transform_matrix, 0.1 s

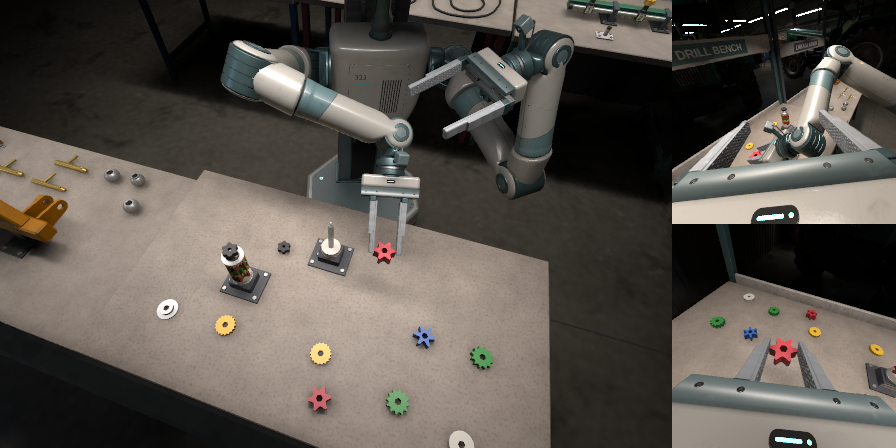R 707 -29 177, 82 -8 -57, -10 -99 0, 50. L 526 51 420, 34 -90 -26, -93 -36 1, 128. Base. Camera 1107 -151 872, -56 1 -83, 2 100 0
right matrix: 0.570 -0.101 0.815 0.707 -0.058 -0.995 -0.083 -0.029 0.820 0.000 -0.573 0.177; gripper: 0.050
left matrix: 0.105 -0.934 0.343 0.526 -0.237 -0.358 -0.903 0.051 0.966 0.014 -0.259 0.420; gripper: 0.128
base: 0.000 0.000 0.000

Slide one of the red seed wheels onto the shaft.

right matrix: 0.568 -0.205 0.797 0.675 -0.119 -0.979 -0.167 -0.084 0.814 0.000 -0.581 0.207; gripper: 0.044
left matrix: 0.105 -0.933 0.344 0.526 -0.238 -0.359 -0.902 0.051 0.966 0.013 -0.259 0.420
